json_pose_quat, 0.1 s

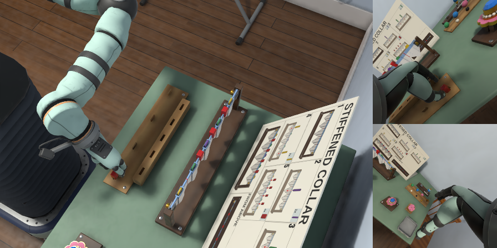R 468 -288 383, 0 0 -100, 100 0 0, 81, tips 13 -10 103, 18 89 104, 3 90 105. L 515 16 48, 1 0 -100, -100 -1 -1, 15, tips 12 -20 104, 13 -58 106, 6 -36 62. Camera 819 -183 904, -22 40 -89, 88 48 0
{"right": {"position": [0.468, -0.288, 0.383], "rotation": [0.002, -0.707, -0.707, 0.000], "gripper": 0.081, "thumb": [0.013, -0.010, 0.103], "index": [0.018, 0.089, 0.104], "middle": [0.003, 0.090, 0.105]}, "left": {"position": [0.515, 0.016, 0.048], "rotation": [0.004, -0.710, 0.704, -0.003], "gripper": 0.015, "thumb": [0.012, -0.020, 0.104], "index": [0.013, -0.058, 0.106], "middle": [0.006, -0.036, 0.062]}}

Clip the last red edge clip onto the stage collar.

{"right": {"rotation": [0.002, -0.708, -0.707, 0.000]}, "left": {"position": [0.514, 0.015, 0.032], "rotation": [0.003, -0.710, 0.705, -0.002], "thumb": [0.012, -0.019, 0.104]}}
